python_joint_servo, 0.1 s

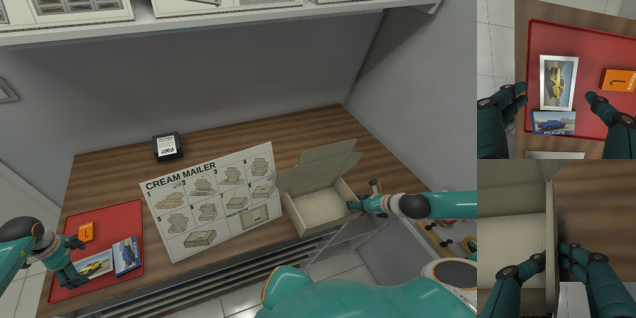R joints 57 113 -84 139 -152 31 -7, 359 -390 877, 56 6 -82, 2 -100 -6, 3, tips 0 -13 143, 12 7 144, -12 7 145. L joints 58 98 -60 89 -79 74 12, 411 546 911, 1 0 -100, 99 11 1, 90, tips 0 54 146, 12 -53 146, -12 -53 147. Torso joints 469. Base. Camera 97 156 1605, 62 -20 -76, -30 -95 1
right.servo_j([0.991, 1.970, -1.464, 2.432, -2.647, 0.537, -0.115])
right.gripper.move(0.003)
right.move_thumb(0.000, -0.013, 0.143)
right.move_index(0.012, 0.007, 0.144)
right.move_middle(-0.012, 0.007, 0.145)
left.servo_j([1.010, 1.710, -1.052, 1.552, -1.378, 1.290, 0.217])
left.gripper.move(0.090)
left.move_thumb(0.000, 0.054, 0.146)
left.move_index(0.012, -0.053, 0.146)
left.move_middle(-0.012, -0.053, 0.147)
torso.move(0.469)
base.move(0.000, 0.000, 0.000)

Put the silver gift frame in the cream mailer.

right.servo_j([0.991, 1.970, -1.464, 2.430, -2.644, 0.534, -0.116])
right.gripper.move(0.000)
right.move_thumb(0.000, 0.012, 0.128)
right.move_index(0.012, -0.011, 0.135)
right.move_middle(-0.012, -0.015, 0.133)
left.servo_j([0.997, 1.695, -1.058, 1.552, -1.389, 1.270, 0.225])
left.move_thumb(0.000, 0.053, 0.146)
